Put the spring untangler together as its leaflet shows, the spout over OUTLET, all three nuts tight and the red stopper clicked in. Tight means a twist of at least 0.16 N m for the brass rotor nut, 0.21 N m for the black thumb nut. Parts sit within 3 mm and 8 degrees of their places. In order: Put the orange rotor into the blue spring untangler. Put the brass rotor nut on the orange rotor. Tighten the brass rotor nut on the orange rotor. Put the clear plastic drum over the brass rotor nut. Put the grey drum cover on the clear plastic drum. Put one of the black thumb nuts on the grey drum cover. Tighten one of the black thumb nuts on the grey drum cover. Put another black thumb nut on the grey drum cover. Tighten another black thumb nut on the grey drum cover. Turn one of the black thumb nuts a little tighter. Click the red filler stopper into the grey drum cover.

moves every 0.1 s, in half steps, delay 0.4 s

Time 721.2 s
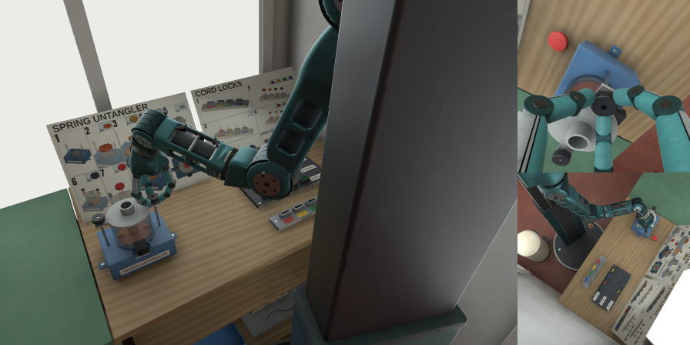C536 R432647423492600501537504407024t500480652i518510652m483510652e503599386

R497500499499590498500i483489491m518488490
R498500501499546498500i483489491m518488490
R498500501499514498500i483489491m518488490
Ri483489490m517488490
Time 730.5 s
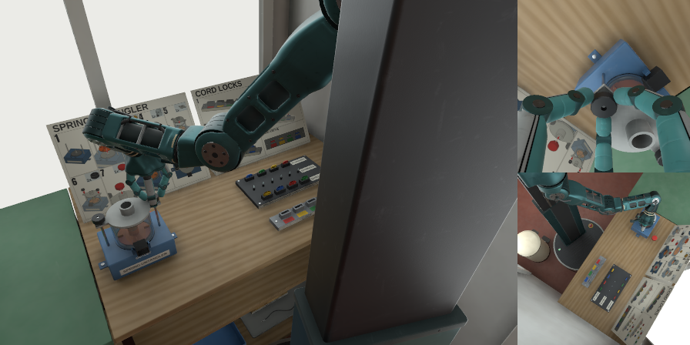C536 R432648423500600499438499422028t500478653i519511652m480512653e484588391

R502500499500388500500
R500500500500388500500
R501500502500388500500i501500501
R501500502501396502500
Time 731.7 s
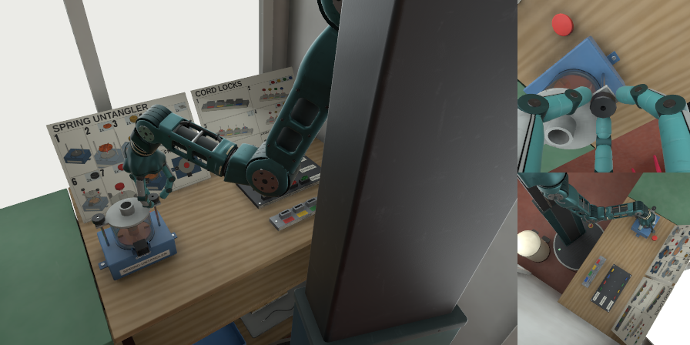C536 R432648423500600500583500444032t500476652i521512653m479512652e506600388

R502502499499506498500t500506497i493496496m508496496
R502502499500512500500t500512494i486492492m515492492
R502502499500524500500t500516492i480489488m520488488
R502500499500558500500i481489489
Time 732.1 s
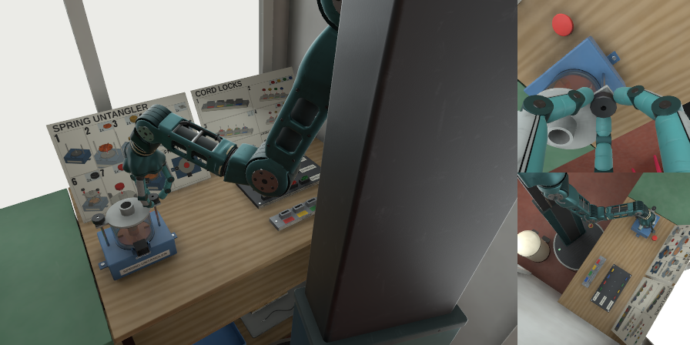C536 R432648423501600500582499443027t500478653i518511653m481511653e506600388

R502500499500592500500i482490490
R500500500500610500500
R500500500499614498500
R500500500499614498500
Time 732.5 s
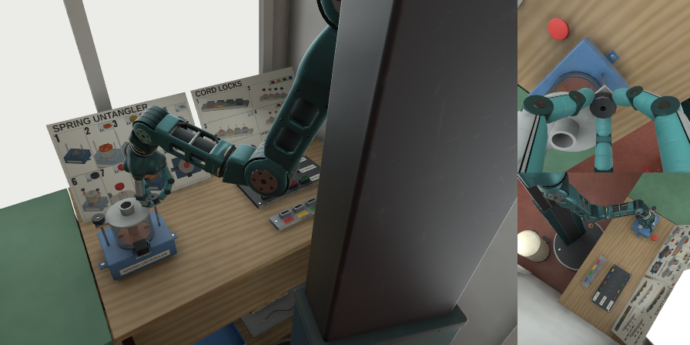C536 R432648423501600499568499427024t500479652i517510652m482510652e505599388

R500500500502614499500
R500500500502614499500
R500498500500606500500
R501498502499568498500
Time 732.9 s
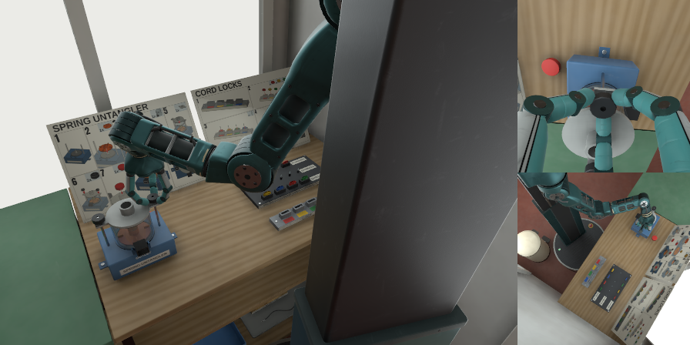C536 R432648423500600498494498400024t500480652i517510652m482510652e494595388

hold
R501498502500504500500
hold
hold
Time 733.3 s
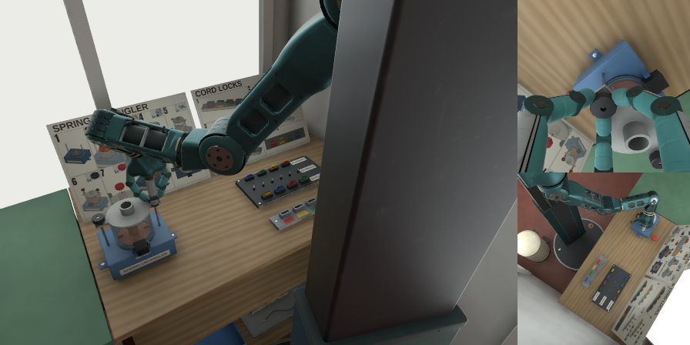C536 R432648423500600500431499427024t500480652i517510652m482510652e483587391

Rt500511495i486492493m514491493
R501500502498496501500t500504499i495497498m505497498
R501500502500486500500t500499500i501500500m499500500
R500500500500470500500t500499500m499501500
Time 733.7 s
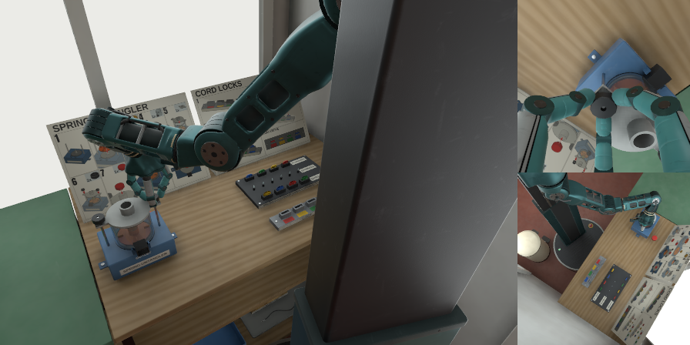C536 R432648423500600500430500429024t500480652i517510652m482510652e483587392

R500500500500438500500t500498500i501501500m499501500
R500500500498406501500t500498500m499501500
R500500500500390500500t500498500i502501500m498501500
R502500499501388502500m499501500
R502500499501386502500
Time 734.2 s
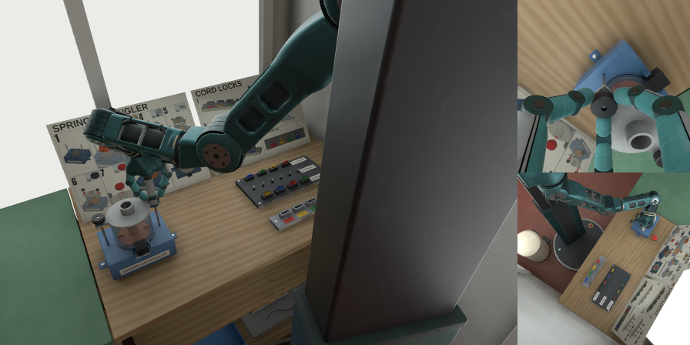C536 R432648423500600499442499419028t500478653i519511653m480512653e486590390

R502500499501386502500
R501500502500388500500t500499500
R501500502500396500500
R499500503501434502500
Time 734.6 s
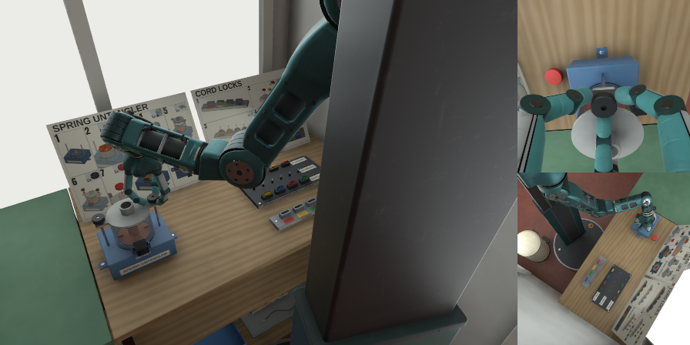C536 R432648423501600499516499401032t500476653i521512653m479512653e499597387

R501500502501474502500
hold
hold
R500500500t500504500i497498500m503498500
